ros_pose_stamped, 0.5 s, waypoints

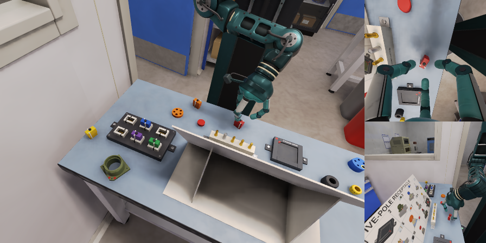R 174 62 72, 1 -1 -100, -91 41 -1, 48, tips 0 -32 153, 28 16 153, -27 16 152. Base. Camera 678 10 547, -60 -20 -77, -40 91 7
pose: {position: {x: 0.1738, y: 0.0619, z: 0.0720}, orientation: {x: 0.544, y: -0.839, z: 0.008, w: 0.001}}
gripper: {position: 0.0476}
thumb: {thumb_x: 0.0000, thumb_y: -0.0324, thumb_z: 0.1526}
index: {index_x: 0.0278, index_y: 0.0161, index_z: 0.1526}
middle: {middle_x: -0.0275, middle_y: 0.0159, middle_z: 0.1524}
base: {forward: 0.0000, left: 0.0000, turn_left: 0.000}

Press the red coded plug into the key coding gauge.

pose: {position: {x: 0.1709, y: 0.0623, z: 0.0646}, orientation: {x: 0.544, y: -0.839, z: 0.004, w: 0.001}}
gripper: {position: 0.0471}
thumb: {thumb_x: 0.0000, thumb_y: -0.0326, thumb_z: 0.1526}
index: {index_x: 0.0276, index_y: 0.0161, index_z: 0.1526}
middle: {middle_x: -0.0273, middle_y: 0.0160, middle_z: 0.1526}
